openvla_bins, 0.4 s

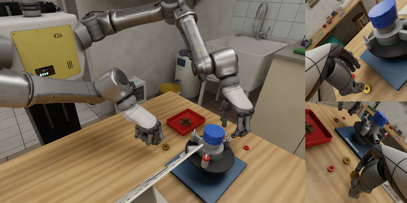R -15 139 610, 0 85 53, 88 25 -41, 11, tips 17 32 122, 18 70 123, 7 48 72, -11 45 64. L 267 93 614, 0 85 53, -42 -48 77, 37, tips 14 -24 135, 26 -77 135, 7 -78 135, -11 -44 72. Base. Camera 477, 0 -85 -53

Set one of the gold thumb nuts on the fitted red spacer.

160 118 63 128 128 128 0 128 128 128 128 128 128 128 128 128 128 128 128 128 128 128 128 128 128 92 128 128 128 128 128 128 128 128 128 128 128 128 128 128 128
